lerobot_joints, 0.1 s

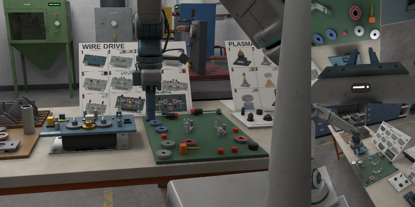R joints -67 38 -54 112 40 50 86, 478 198 115, 0 0 -100, -100 8 0, 34. Torso joints 541. Base. Camera -304 320 358, 95 -17 -27, -17 -98 -1
{"j1.pos": -66.6, "j2.pos": 37.8, "j3.pos": -54.0, "j4.pos": 112.4, "j5.pos": 40.0, "j6.pos": 50.4, "j7.pos": 86.0, "grip.pos": 31, "t1.pos": 540.6, "forward.pos": 0.0, "left.pos": 0.0, "turn_left.pos": 0.0}

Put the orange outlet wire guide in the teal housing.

{"j1.pos": -63.8, "j2.pos": 35.4, "j3.pos": -52.9, "j4.pos": 120.6, "j5.pos": 41.3, "j6.pos": 44.6, "j7.pos": 80.0, "grip.pos": 31, "t1.pos": 540.6, "forward.pos": 0.0, "left.pos": 0.0, "turn_left.pos": 0.0}
